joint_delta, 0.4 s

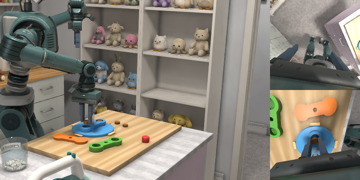R joints 81 101 -103 125 -101 72 -34, 274 -431 81, 0 1 -100, -86 51 1, 22. L joints 107 40 -73 133 -61 100 -82, 263 118 316, 0 0 -100, 0 -100 0, 110. Torso joints 459. Base. Camera 166 -1948 585, 19 95 -24, 98 -19 3

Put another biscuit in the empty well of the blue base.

R487491487492487476505497
